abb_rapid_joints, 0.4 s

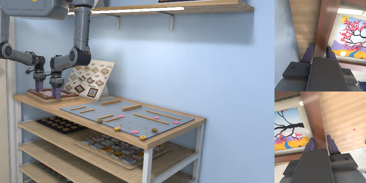R joints -6 5 -57 90 20 -83 68, 231 34 38, 0 0 -100, -50 -87 0, 46. L joints -10 0 5 93 -11 -83 -23, 364 264 37, 0 0 -100, -50 -87 0, 45. Torso joints 618. Base. Camera -1186 -903 402, 95 26 -18, 28 -96 6
T_ROB_R: MoveAbsJ [-5.7,4.6,-57.2,90.0,19.6,-82.9,67.7], vmax, fine, tool0;
T_ROB_R: g_MoveTo 45.5;
T_ROB_L: MoveAbsJ [-9.9,0.5,4.5,92.7,-11.3,-82.8,-22.9], vmax, fine, tool0;
T_ROB_L: g_MoveTo 45.5;
Set_torso [618.3];
Set_base [0.0,0.0,0.0];

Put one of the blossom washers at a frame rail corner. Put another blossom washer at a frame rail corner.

T_ROB_R: MoveAbsJ [-5.2,5.5,-58.4,93.0,20.4,-85.5,68.0], vmax, fine, tool0;
T_ROB_L: MoveAbsJ [-10.6,-0.2,5.2,96.0,-11.8,-85.4,-23.2], vmax, fine, tool0;
